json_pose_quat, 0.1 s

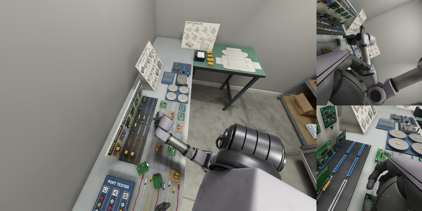R 404 -345 51, 38 22 -90, 26 -96 -13, 9, tips 15 30 109, 22 63 110, 5 44 74, -11 40 66, -27 38 59. L 66 53 235, -60 -77 22, -75 64 19, 96, tips 15 12 123, 26 -105 124, 5 -106 125, -16 -106 122, -40 -102 103. Base. Head -57 57. Camera 198 -59 805, 29 -46 -84, -84 -54 0
{"right": {"position": [0.404, -0.345, 0.051], "rotation": [0.091, -0.967, -0.115, -0.207], "gripper": 0.009, "thumb": [0.015, 0.030, 0.109], "index": [0.022, 0.063, 0.110], "middle": [0.005, 0.044, 0.074], "ring": [-0.011, 0.040, 0.066], "little": [-0.027, 0.038, 0.059]}, "left": {"position": [0.066, 0.053, 0.235], "rotation": [0.732, 0.327, -0.533, 0.272], "gripper": 0.096, "thumb": [0.015, 0.012, 0.123], "index": [0.026, -0.105, 0.124], "middle": [0.005, -0.106, 0.125], "ring": [-0.016, -0.106, 0.122], "little": [-0.040, -0.102, 0.103]}, "base": [0.000, 0.000, 0.000], "head": [-0.999, 0.999]}

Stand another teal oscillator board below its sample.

{"right": {"position": [0.357, -0.386, 0.055], "rotation": [0.039, -0.991, -0.111, -0.065], "gripper": 0.008, "thumb": [0.015, 0.029, 0.109], "index": [0.023, 0.063, 0.110], "middle": [0.005, 0.043, 0.074], "ring": [-0.012, 0.040, 0.065]}, "left": {"position": [0.065, 0.053, 0.235]}}
